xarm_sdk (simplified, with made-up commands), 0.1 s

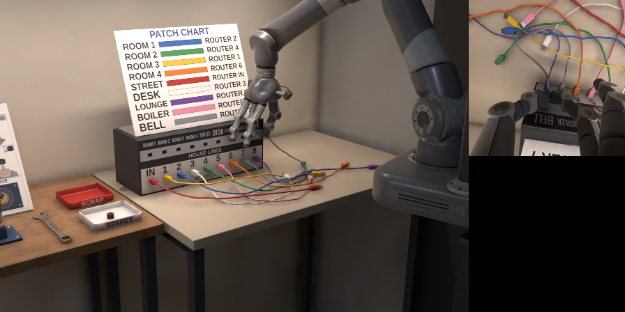R 636 -70 135, 8 -4 -100, 15 99 -3, 8, tips 0 -17 175, 30 95 176, 0 14 177, -30 95 176. Base. Camera -402 1374 604, 59 -75 -29, -78 -62 0
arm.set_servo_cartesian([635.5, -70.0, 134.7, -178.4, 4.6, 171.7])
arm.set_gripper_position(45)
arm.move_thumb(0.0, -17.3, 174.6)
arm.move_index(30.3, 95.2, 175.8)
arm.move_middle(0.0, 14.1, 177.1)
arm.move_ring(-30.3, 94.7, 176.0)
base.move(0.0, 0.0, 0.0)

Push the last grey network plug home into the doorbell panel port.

arm.set_servo_cartesian([638.9, -70.3, 134.5, -178.4, 4.6, 171.7])
arm.set_gripper_position(0)
arm.move_thumb(0.0, 5.5, 163.6)
arm.move_index(30.3, 95.2, 175.7)
arm.move_middle(0.0, -22.9, 156.1)
arm.move_ring(-30.3, 94.6, 175.8)
base.move(0.2, 0.0, 0.0)
